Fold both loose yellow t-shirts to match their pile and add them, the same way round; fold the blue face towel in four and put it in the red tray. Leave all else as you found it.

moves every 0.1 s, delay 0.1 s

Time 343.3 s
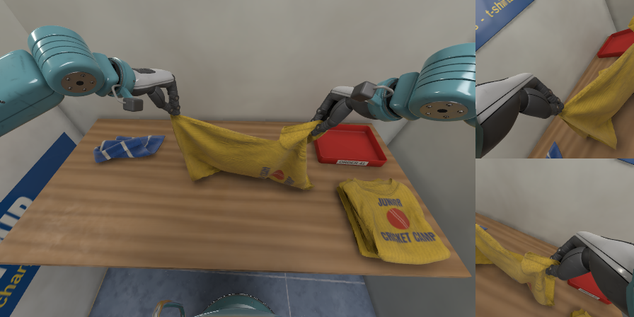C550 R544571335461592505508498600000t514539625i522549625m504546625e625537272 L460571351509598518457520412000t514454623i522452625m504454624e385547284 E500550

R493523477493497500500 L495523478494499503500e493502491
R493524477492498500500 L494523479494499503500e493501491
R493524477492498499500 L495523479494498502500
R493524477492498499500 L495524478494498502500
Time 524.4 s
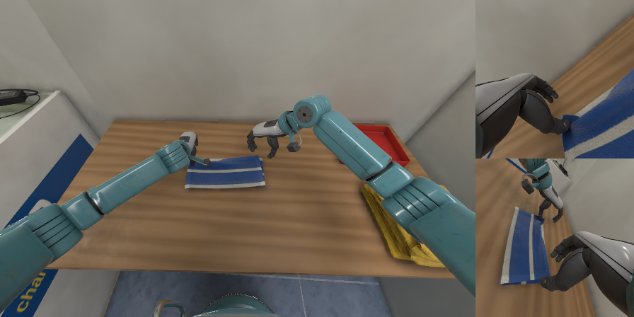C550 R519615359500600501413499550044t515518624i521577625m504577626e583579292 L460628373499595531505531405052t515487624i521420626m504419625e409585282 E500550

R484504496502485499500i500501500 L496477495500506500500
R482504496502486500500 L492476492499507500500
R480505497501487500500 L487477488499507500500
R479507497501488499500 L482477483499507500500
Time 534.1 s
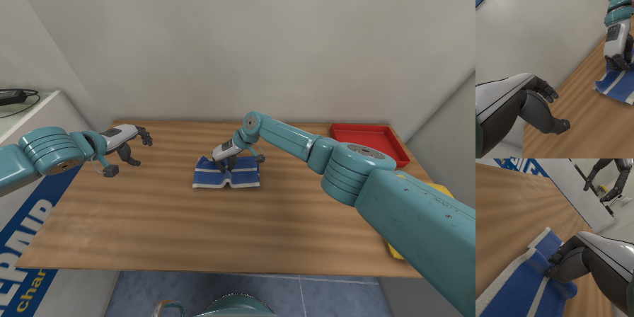C550 R489634356500600504400500497001t515534625i522551626m504550627e553566302 L430602347506597525475526407052t515487624i521420626m504419625e372557258 E500550

R500475500
R500473500499501500500
R500473500499502500500
R500473500500502500500e512485505
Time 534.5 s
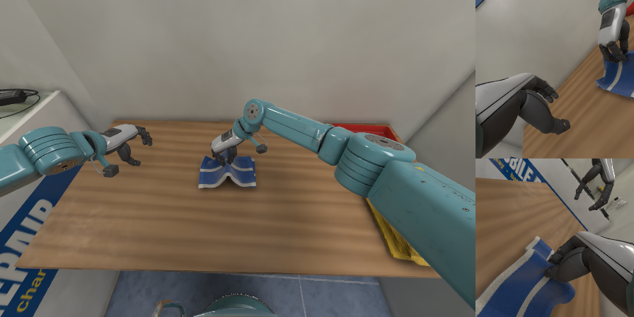C550 R490622356500600503400500498001t515534625i522551626m504550627e559561305 L430602347506597525475526407052t515487624i521420626m504419625e372557258 E500550

R500473500500502500500
R500473500
R500474500500501500500
R500476500500501500500
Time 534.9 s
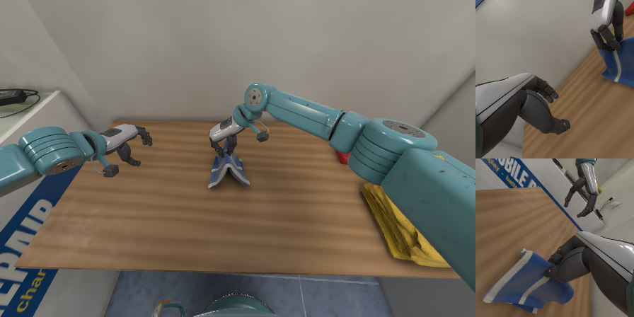C550 R490610356500600503400500501001t515534625i522551626m504550627e563555307 L430602347506597525475526407052t515487624i521420626m504419625e372557258 E500550

R500478500500502500500
R500480500
R500483500
R500490500
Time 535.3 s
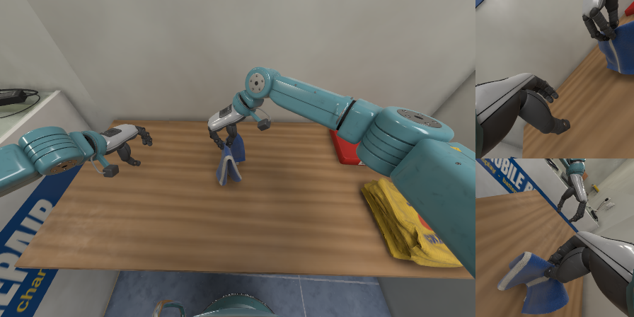C550 R489601356500600504400500503001t515534625i522551626m504550627e565551307 L430602347506597525475526407052t515487624i521420626m504419625e372557258 E500550

hold
hold
hold
hold
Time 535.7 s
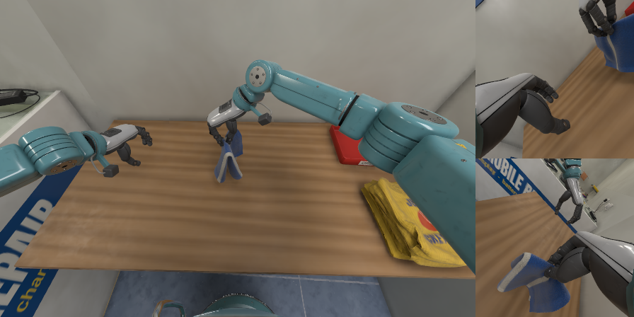C550 R490599356500600504400500503001t515534625i522551626m504550627e565551307 L430602347506597525475526407052t515487624i521420626m504419625e372557258 E500550

R500500500500501500500
hold
hold
hold
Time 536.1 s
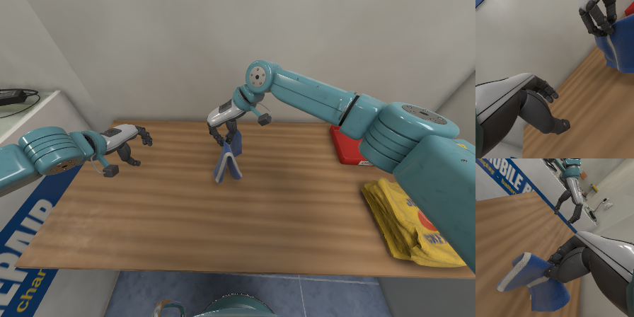C550 R490599356500600504400500504001t515534625i522551626m504550627e565551307 L430602347506597525475526407052t515487624i521420626m504419625e372557258 E500550

hold
R507498501500504502500
R514496502501508504500e524499498
R519495504501511505500
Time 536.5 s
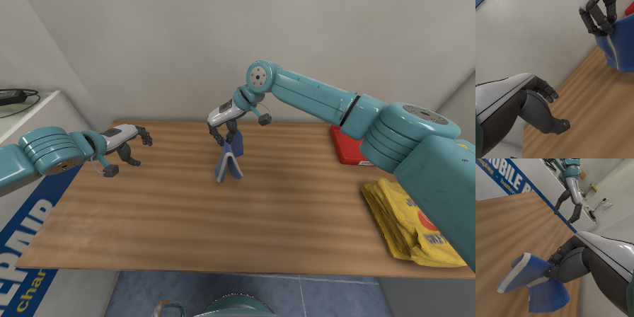C550 R490599356499600504400499505001t515534625i522551626m504550627e567551307 L430602347507597525475526407052t515487624i521420626m504419625e372557258 E500550

R520494505501512506500
R521494505501513507500
R523494506502513507500
R525494506502514507500
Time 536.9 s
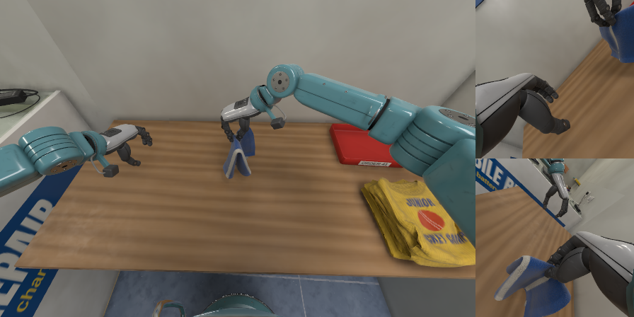C550 R500596358491599507404489525001t514534625i522551626m504550627e583551304 L430602347507597525475526407052t515487624i521420626m504419625e372557258 E500550

R526495507502515507500
R526494508501516507500
R527494508501516508500e528498486
R528495508502516508500
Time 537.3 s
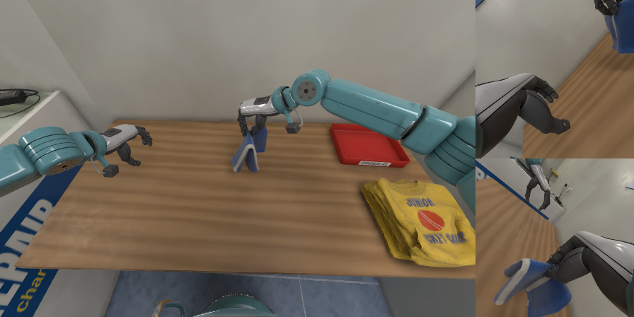C550 R510594362483598513413479545001t513534625i522550626m504550627e596552298 L430602347507597525475526407052t515487624i521420626m504419625e372557258 E500550

R529495508503517508500 L500500500
R529495509504517507500
R528495510505518505500
R528496510506518504500m502483490
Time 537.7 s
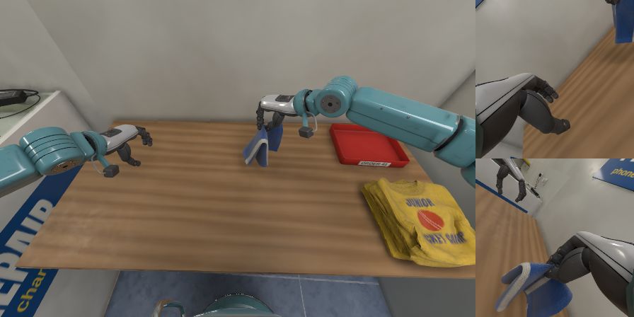C550 R522592366476595523429467563001t512534625i522550625m504551628e606553292 L430602347507597525475526407052t515487624i521420626m504419625e372557258 E500550

R528496510507518504500
R529497511507518503500
R528497512507517503500
R528497512508517503500
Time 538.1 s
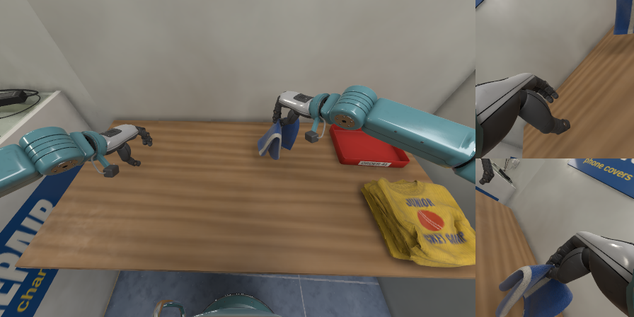C550 R534590371480590537450457575001t511534625i521549625m503551628e611559285 L430602347507597525475526407052t515487624i521420626m504419625e372557258 E500550

R527497512508517503500
R526497512507517503500t509540481
R525497512506516503500
R524498512506515503500
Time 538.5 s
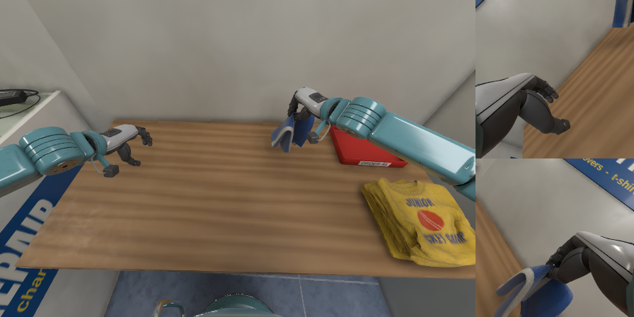C550 R544589375485586549468449580001t510535625i521549625m503552628e612564281 L430602347506597525475526407052t515487624i521420626m504419625e372557258 E500550

R523499512507514503500
R521499511506514502500e496511497
R520499511505513502500
R518499511505512502500
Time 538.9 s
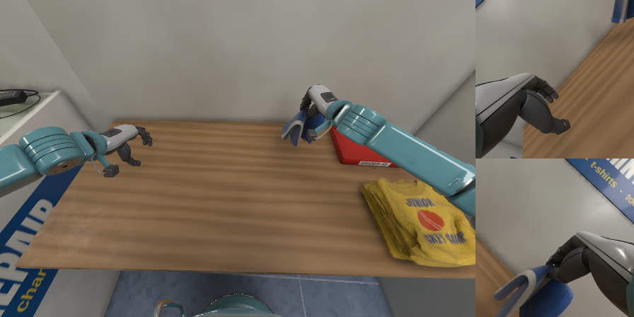C550 R555588381493580559487441579001t509535624i521549625m503552628e611570279 L430602347506597525475526407052t515487624i521420626m504419625e372557258 E500550

R515500509504510502500
R509500505503506501500
hold
hold
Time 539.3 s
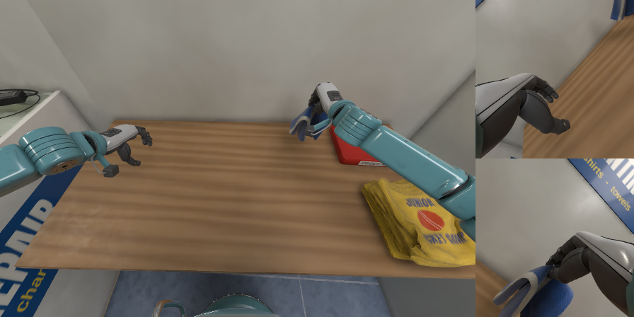C550 R561587385499577564500436577000t508535624i521548625m503552628e608573279 L430602347506597525475526407052t515487624i521420626m504419625e372557258 E500550

hold
hold
hold
R499500500
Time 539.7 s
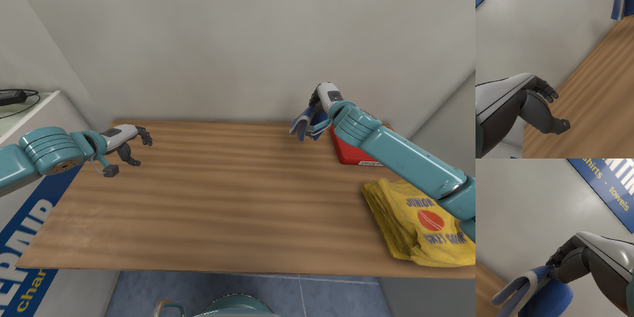C550 R561587385499577564500436577000t508535624i521548625m503552628e608573279 L430602347506597525475526407052t515487624i521420626m504419625e372557258 E500550

hold
hold
hold
R500500500
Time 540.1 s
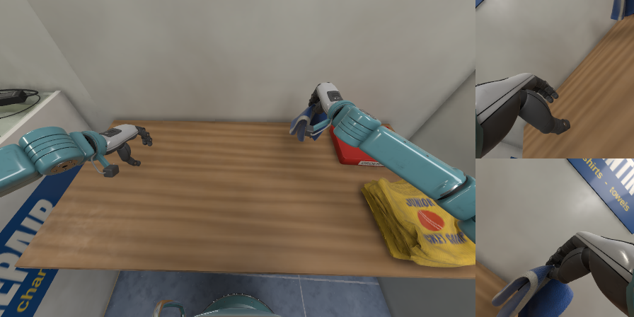C550 R561587385499577564500436577000t508535624i521548625m503552628e608573279 L430602347506597525475526407052t515487624i521420626m504419625e372557258 E500550

hold
hold
hold
hold
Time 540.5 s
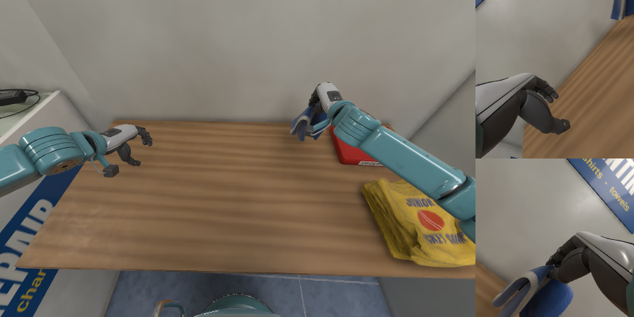C550 R561587385499577564500436577000t508535624i521548625m503552628e608573279 L430602347506597525475526407052t515487624i521420626m504419625e372557258 E500550

hold
hold
hold
hold
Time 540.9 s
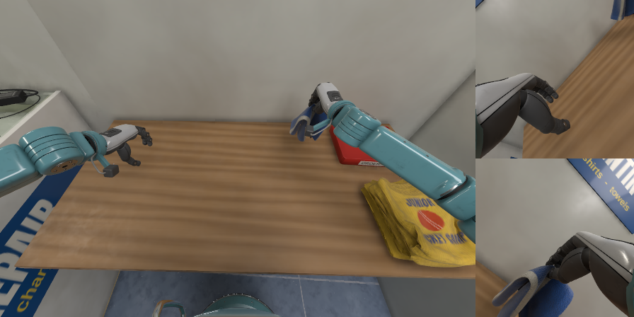C550 R561587385499577564500436577000t508535624i521548625m503552628e608573279 L430602347506597525475526407052t515487624i521420626m504419625e372557258 E500550

R502496491494500500500
R505491481489500500500
R507488474485500500500
R508488470482500500500
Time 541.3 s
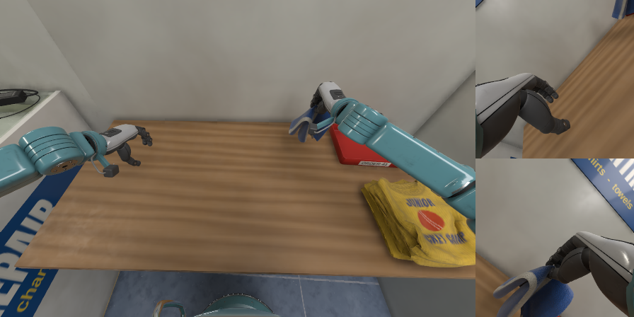C550 R562585379499583556500444583000t508535624i521548625m503552628e613568278 L430602347506597525475526407052t515487624i521420626m504419625e372557258 E500550

R508486468481500500500
R508486467480500500500
R508486467480500499500
R508487469481500499500
